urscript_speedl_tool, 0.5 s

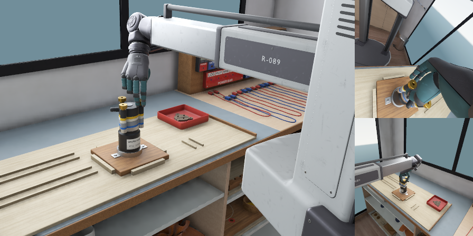R -95 372 1043, 1 100 0, -5 0 -100, 27, tips 15 26 122, 24 69 123, 6 69 123, -8 31 79, -18 32 70. Base. Camera 572, 1 38 92, 100 -3 0

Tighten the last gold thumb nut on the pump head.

speedl(in_tool([-0.001, 0.000, 0.000, 0.00, -0.01, 0.05]), a=5)
rq_move(210)
set_thumb([0.000, 0.012, 0.000])
set_index([0.000, -0.012, -0.001])
set_middle([0.000, -0.012, 0.000])
set_ring([0.000, 0.000, 0.000])
set_little([0.000, 0.000, 0.000])
set_base([0.000, 0.000, 0.000])
